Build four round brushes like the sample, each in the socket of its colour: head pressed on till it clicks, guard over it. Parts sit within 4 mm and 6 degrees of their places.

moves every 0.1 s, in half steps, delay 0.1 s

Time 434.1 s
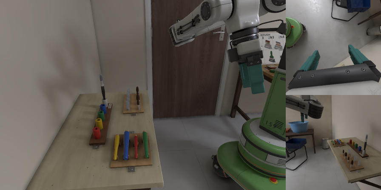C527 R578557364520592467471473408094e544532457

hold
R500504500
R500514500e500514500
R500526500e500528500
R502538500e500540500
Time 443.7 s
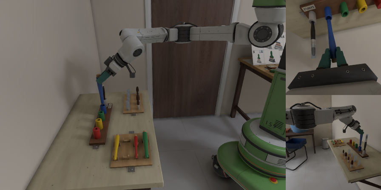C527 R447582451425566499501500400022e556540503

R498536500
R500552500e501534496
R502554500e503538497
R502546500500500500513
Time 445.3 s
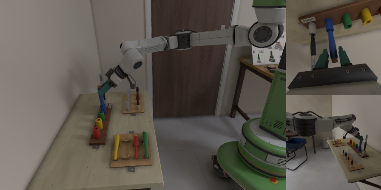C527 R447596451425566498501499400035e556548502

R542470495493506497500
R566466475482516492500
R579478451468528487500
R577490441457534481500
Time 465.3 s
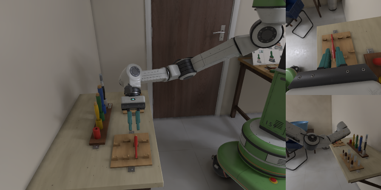C527 R490612391503574433400499494019e556580477

hold
R500500500500500500500
hold
hold
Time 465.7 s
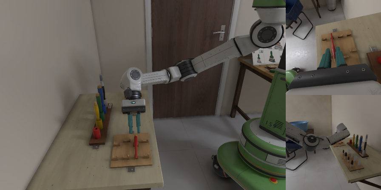C527 R490615391503574432400500496019e557582476

hold
R502520500
R504540499
R503544497
R500532500500500500481
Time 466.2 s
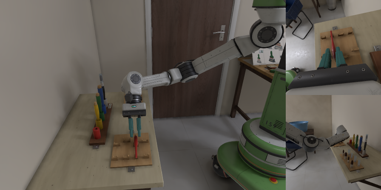C527 R491620391503574432400500495019e558584476

R500518500
R500508500
hold
hold
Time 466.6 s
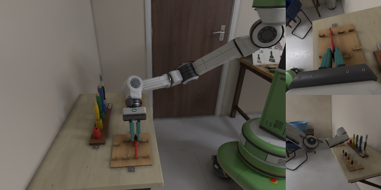C527 R491624391503574432400500495014e558585475

hold
R498476500500498502500
R493450504501494506500
R476436510505482521500
R456436514508468537500
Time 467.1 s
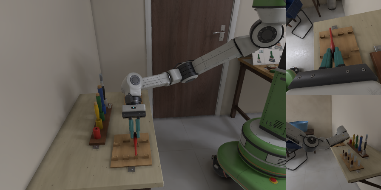C527 R490619391503574433400498493013e557583475

R449444518513464548500
R447454518514466552500
R453462517515470556500
R457464516519474557500
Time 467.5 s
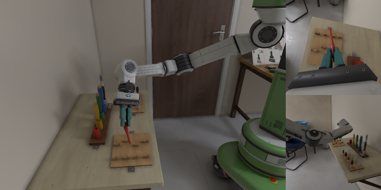C527 R480607395494579439411468468013e551573476

R462464515525478556500
R468464511529482555500
R473466508534484552500
R473466508538484549500e490460510
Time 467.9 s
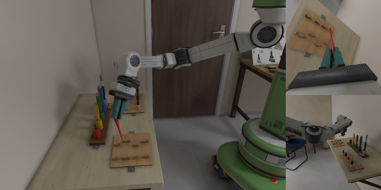C527 R471600397470581450437444447013e550566481

R473468506543482544500e485454499
R474470504548482540500e479446488
R472470502549480536500
R468472503550476532500
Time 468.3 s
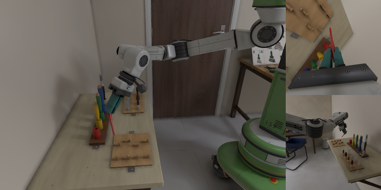C527 R466593399447580470465448422013e547556481

R464476504550472530500
R462480505549468528500
R459486507547464524500
R457492510542464521500
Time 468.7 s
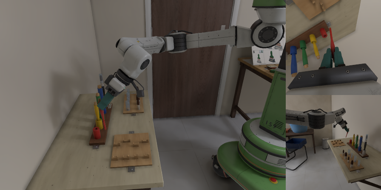C527 R458588400434574487493476403013e543544476

R463508510530472516500
R474520510516482509500
R485516507507492505500
hold
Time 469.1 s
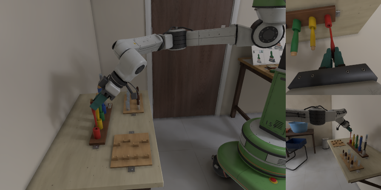C527 R450589402428569489515500401013e542541474

hold
hold
hold
R500508500
R498518500498500500500
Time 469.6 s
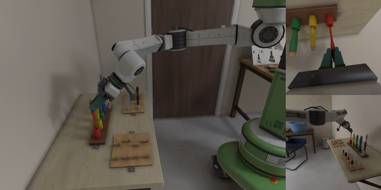C527 R449590402428568489516501401013e542542474

R498536500
R500550502e503534497
R502554500
R500546500500500500513
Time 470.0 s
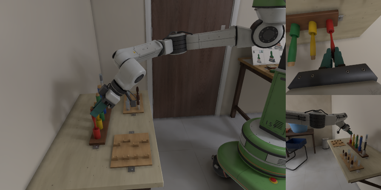C527 R449599402428568488516500401013e542546474

R500528500
R500512500
hold
hold
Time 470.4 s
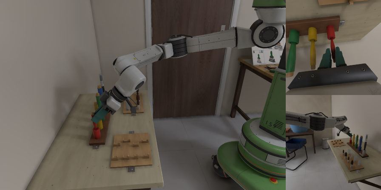C527 R449604402428568488516500401022e543550473

hold
hold
hold
R520484506
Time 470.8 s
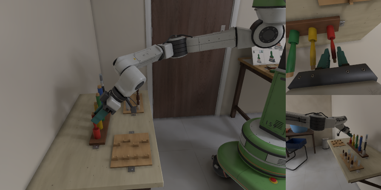C527 R449604402428568488516500401026e543550473

R539470516
R554470541500502500500
R564480565500504500500
R566490583500506500500e542502593
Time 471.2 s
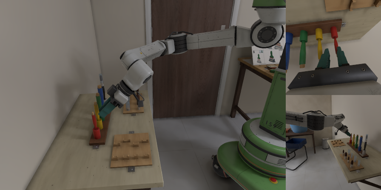C527 R458599408427568489515500401026e545547481

R563498588500508502500
R560506591500510502500
R558510593500512502500
R556514594500512502500
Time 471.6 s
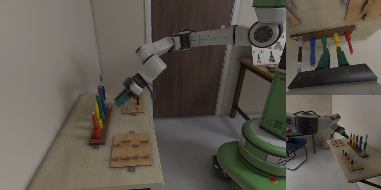C527 R471599427426567493509500400026e554548500

R554516592500510502500e564514572
R554520594500510502500e569518566
R552520595500512502500e572512565
R550522593500512502500e575512561
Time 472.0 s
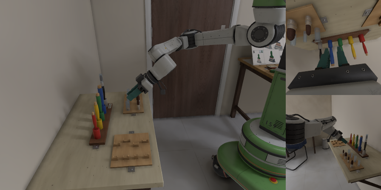C527 R482602445424565499502500400026e568550516

R548526594500512502500e578516554
R546530594500512502500
R542532595500510502500
R538538594500508502500
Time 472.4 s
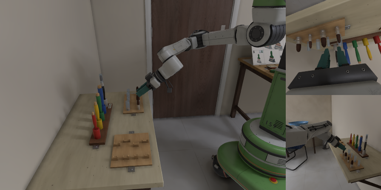C527 R493609467423564506492500400026e585553528

R530540587500506500500
R511538567500504500500
R495532542
R494520518
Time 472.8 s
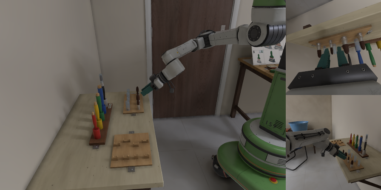C527 R498616483423563509489500401026e599555534

hold
hold
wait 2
R476516503
R456532506500502500500
